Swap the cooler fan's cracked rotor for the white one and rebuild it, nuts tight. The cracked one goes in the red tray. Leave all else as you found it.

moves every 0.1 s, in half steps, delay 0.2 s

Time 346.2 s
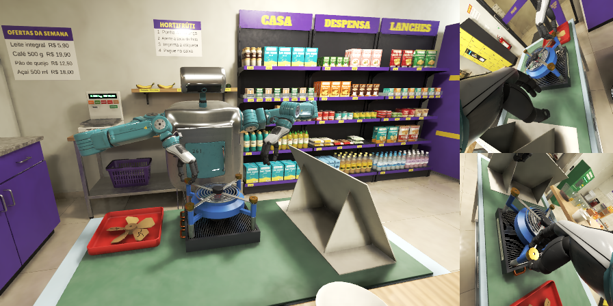C516 R460586456500600500582500443023t509527624i526564625m506567625e368551465 L542573476500600500568500574042t516482625i524424626m506425625e600532551

R491440496500492500500t504491501i498511500m500507500
R477454491500488500500t504495500i498506500m500503500
R451476479500486500500 L498500500
R431492469500484500500t502500500
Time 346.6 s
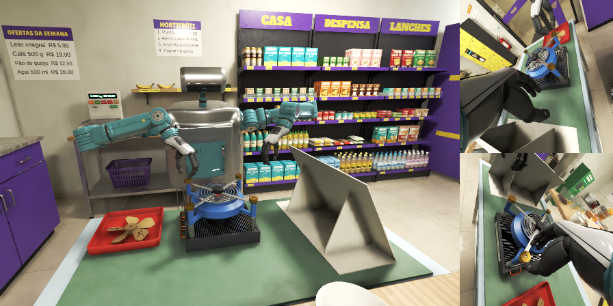C516 R458575456500600500585500447042t513518624i525575625m506576625e366546466 L542573476500600500568500574042t516482625i524424626m506425625e600532551

R412500461500482500500
R405500457500480500500
R407500457500482500500
R416500461500484502500
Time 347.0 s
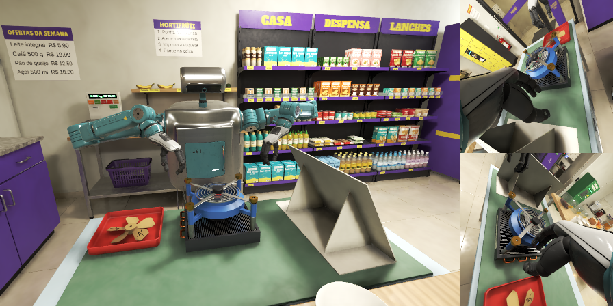C516 R442573449500600500591500458043t515518624i524575625m506576625e352547478 L541573476500600500568500574042t516482625i524424626m506425625e600532551

R433500469500486502500
R451500479500490500500
R474500488500494500500
hold
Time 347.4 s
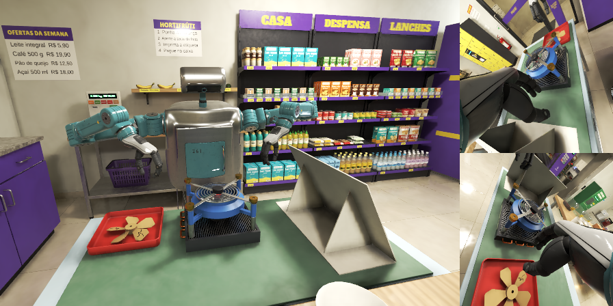C516 R426573441500600499595499468043t515518624i524575625m506576625e346548485 L541573476500600500568500574042t516482625i524424626m506425625e600532551

hold
hold
hold
hold
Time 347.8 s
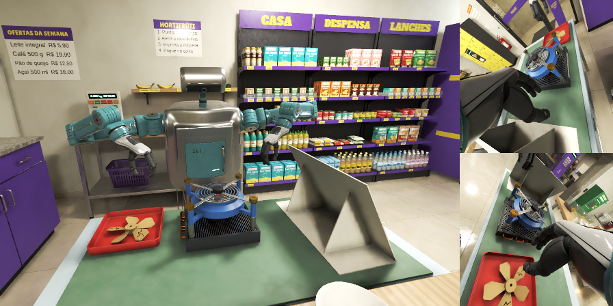C516 R424573440500600500595500470043t515518624i524575625m506576625e346548486 L542573476500600500568500574042t516482625i524424626m506425625e600532551

hold
hold
hold
hold
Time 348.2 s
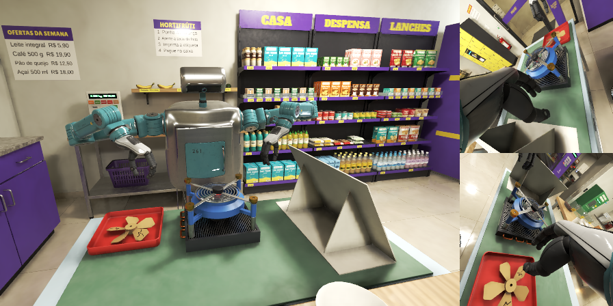C516 R424573440500600500595500470043t515518624i524575625m506576625e346548486 L541573476500600500568500574042t516482625i524424626m506425625e600532551

hold
hold
hold
hold
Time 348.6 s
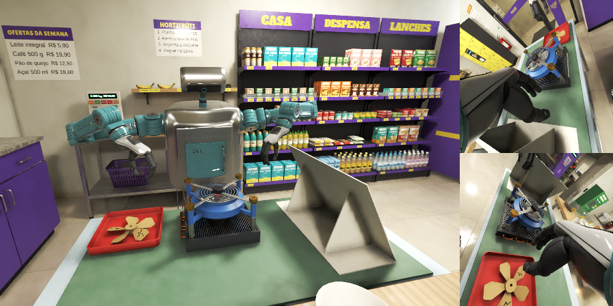C516 R424573440500600500595500470043t515518624i524575625m506576625e346548486 L541573476500600500568500574042t516482625i524424626m506425625e600532551

done
